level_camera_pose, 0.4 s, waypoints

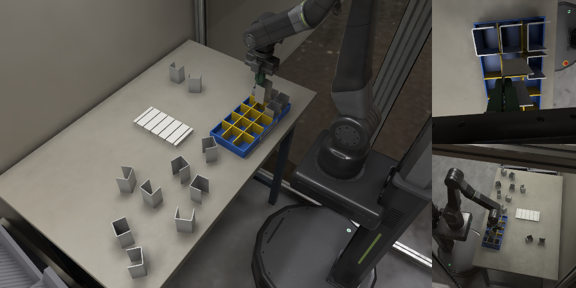R 158 812 1002, 0 100 0, 78 0 -62, 2. Base. Camera 960, 0 75 66, 100 0 0
R540703500500600500578500438002 B500500500

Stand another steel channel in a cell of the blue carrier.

R540717500500600500578500438000
